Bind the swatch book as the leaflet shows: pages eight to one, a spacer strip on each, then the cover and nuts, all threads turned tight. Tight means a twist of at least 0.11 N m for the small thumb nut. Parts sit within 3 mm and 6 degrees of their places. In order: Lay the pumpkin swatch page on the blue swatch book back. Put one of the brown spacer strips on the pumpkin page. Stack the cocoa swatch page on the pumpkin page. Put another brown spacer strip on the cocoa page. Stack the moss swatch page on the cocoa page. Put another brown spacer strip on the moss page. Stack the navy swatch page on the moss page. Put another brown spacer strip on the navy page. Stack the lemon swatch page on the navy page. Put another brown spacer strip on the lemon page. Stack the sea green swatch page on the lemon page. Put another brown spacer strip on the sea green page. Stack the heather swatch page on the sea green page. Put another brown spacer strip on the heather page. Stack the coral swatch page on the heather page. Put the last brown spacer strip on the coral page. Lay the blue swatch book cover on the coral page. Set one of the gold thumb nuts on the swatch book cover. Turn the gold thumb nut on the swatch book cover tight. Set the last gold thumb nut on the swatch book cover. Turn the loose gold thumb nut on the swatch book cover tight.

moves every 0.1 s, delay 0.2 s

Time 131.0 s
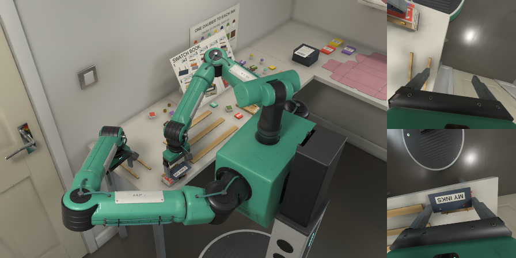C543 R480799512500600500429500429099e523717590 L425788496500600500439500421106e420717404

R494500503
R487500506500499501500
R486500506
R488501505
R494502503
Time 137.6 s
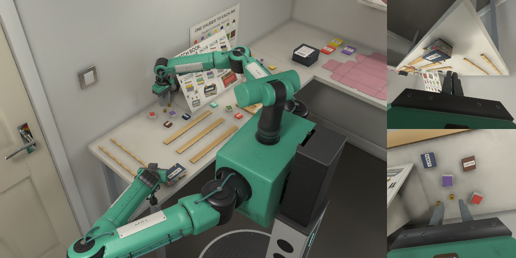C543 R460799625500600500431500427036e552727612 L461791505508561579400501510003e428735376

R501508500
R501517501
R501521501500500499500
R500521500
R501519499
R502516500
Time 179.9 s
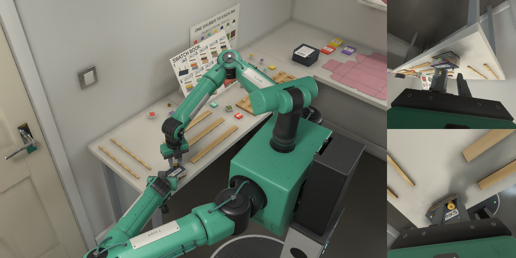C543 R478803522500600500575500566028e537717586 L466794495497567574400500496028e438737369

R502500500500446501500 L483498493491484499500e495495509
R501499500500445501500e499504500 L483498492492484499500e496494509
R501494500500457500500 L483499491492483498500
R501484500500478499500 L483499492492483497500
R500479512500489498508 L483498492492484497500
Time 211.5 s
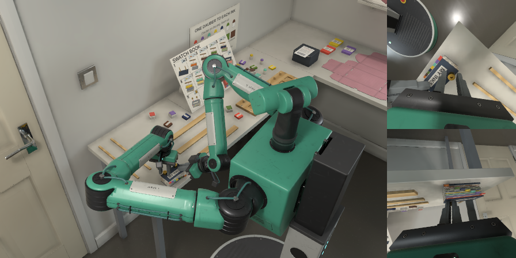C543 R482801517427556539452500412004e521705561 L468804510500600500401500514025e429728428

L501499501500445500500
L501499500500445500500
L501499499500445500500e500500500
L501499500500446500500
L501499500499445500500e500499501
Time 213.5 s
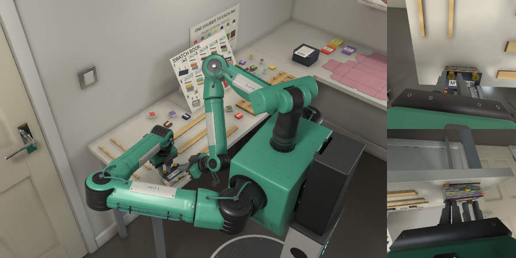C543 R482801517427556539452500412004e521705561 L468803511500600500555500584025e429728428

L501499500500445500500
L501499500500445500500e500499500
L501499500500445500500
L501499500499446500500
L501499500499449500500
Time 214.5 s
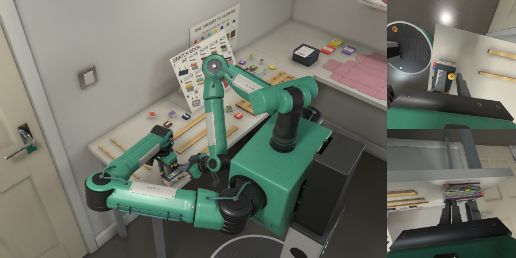C543 R482801517427556539452500412004e521705561 L468803511500600500425500566025e429728428

hold
hold
hold
L501500500500513501500e501496503
L501500500500535501493
L501500500500549500500
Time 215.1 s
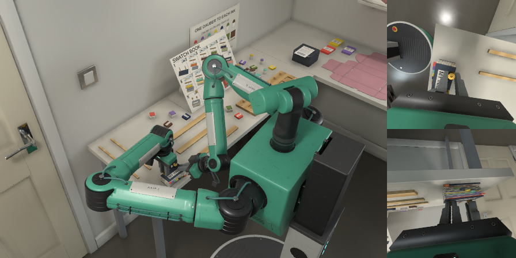C543 R482801517427556539452500412004e521705561 L468803511500600500430500572017e429727428

L501500500500554500500
L501501500500554500500e500502501
L501501500500555500500
L501501500500555500500e500500501
L501501500500555500500
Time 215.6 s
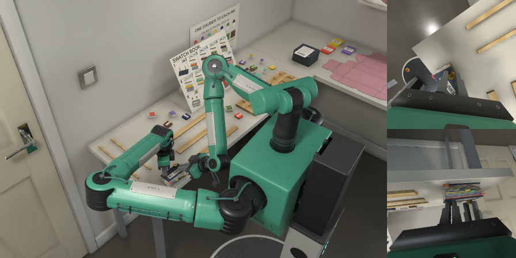C543 R482801517427556539452500412004e521705561 L468803511500600500512500599017e429728428

L501501500500555500500
L501501500500555500500e500501501
L501501500501555500500
L501501500501554500500
L501501500500555500500e500500501
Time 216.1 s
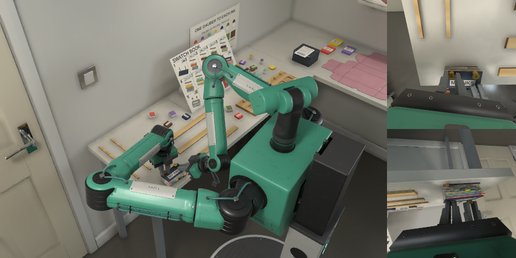C543 R482801517427556539452500412004e521705561 L468803511499600500595501530017e429728428

L501501500500555500500
L501501500500555500500
L501501500500554500500
L501501500500554500500e501500503
L501501500500555500500
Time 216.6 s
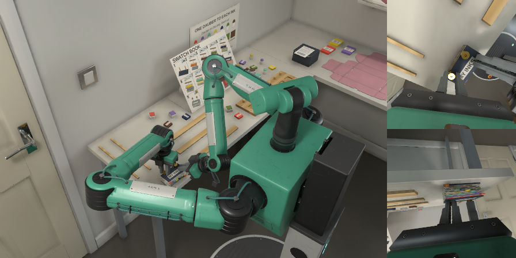C543 R482801517427556539452500412004e521705561 L468803511500600500580500441017e429728428

L501501500500555500500
L501501500500555500500e500501501
L501501500500555500500
L501501500500555500500
L501501500500555500500e500502501
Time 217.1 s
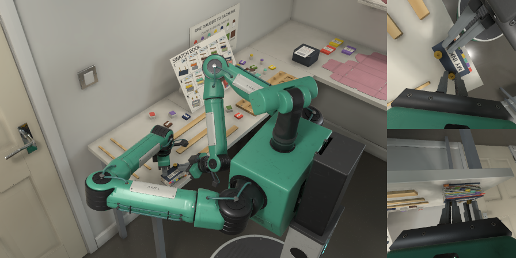C543 R482801517427556539452500412004e521705561 L468803511500600500479500402017e429727428

L501501500500555500500
L501501500500555500500e500500501
L501501500500555500500
L501501500500555500500
L501501500500555500500e500500500
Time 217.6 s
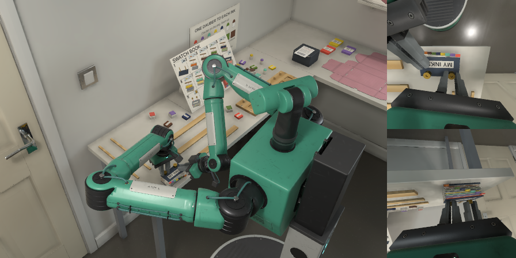C543 R482801517427556539452500412004e521705561 L468803511500600500405499469017e429727429

L501501500500543500500
L501501500500521500500
hold
hold
L501501500500499500510
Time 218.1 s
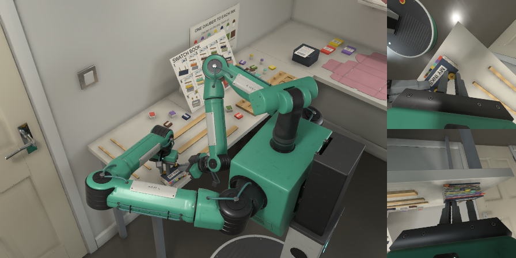C543 R482801517427556539452500412004e521705561 L468803511499600500404500529017e429727428

L501501500500499500508
hold
hold
L501499500500496500500
L501499500500477500500
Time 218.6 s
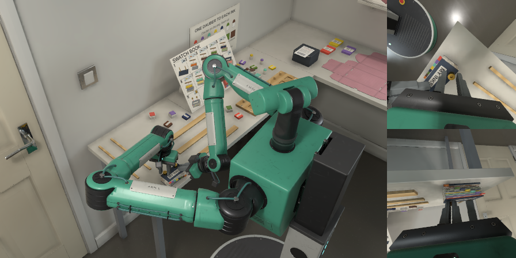C543 R482801517427556539452500412004e521705561 L468803511500600500404500528025e429727429

L501500501500456500500
L501500500500447500500e500501501
L501499500500446500500
L501499500500445500500
L501499500500445500500e501499502
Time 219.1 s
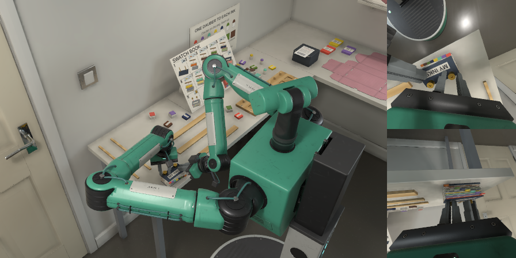C543 R482801517427556539452500412004e521705561 L468803511500600500407500464025e429728428

L500499500500445500500
L501499500500445500500
L501499500500446500500
L501499500499446500500e500500502
L501500500499446500500
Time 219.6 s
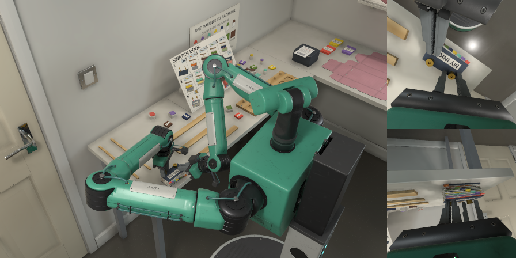C543 R482801517427556539452500412004e521705561 L468803511500600500495500400025e429728428

L501500500500445500500
L501499500500445500500e500498499
L501499500500446500500
L501499501500445500500
L501499501500445500500
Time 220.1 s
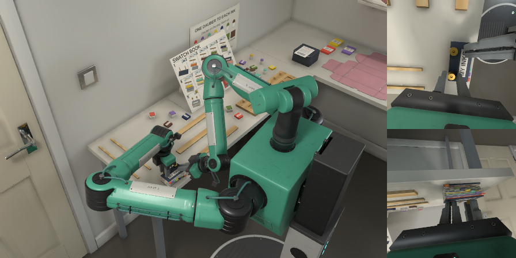C543 R482801517427556539452500412004e521705561 L468803511500600500577500437025e429727428

L501499500499445500500
L501499499499445500500e500500501
L501499500500446501500
L501499500500446501500
L501500500500445500500e500498500
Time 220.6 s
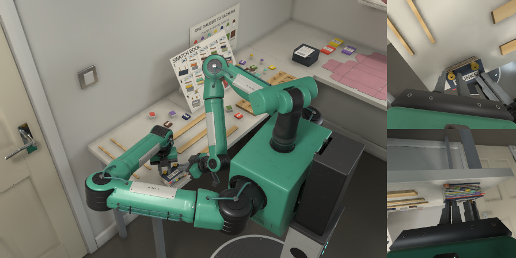C543 R482801517427556539452500412004e521705561 L468803511500600500593500536025e429728428

L501500500500444500500
L501499500499446500500
L501499500499446500500
L501499500500445500500
L501499500500445500500e500498500
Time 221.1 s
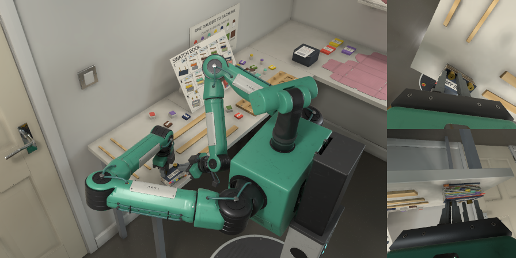C543 R482801517427556539452500412004e521705561 L468803511500600500517500599025e429728428

L501499500500445500500
L501499501499449500500
L501500500499468500500
hold
hold
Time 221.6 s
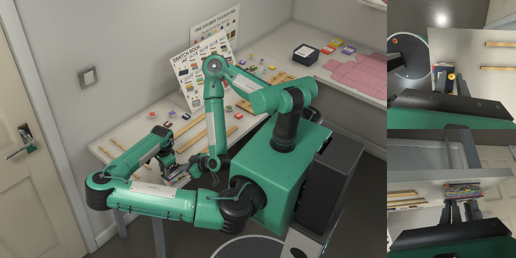C543 R482801517427556539452500412004e521705561 L468803511500600500426500567025e429728428

L501499500
L501499500500500500475
hold
hold
hold
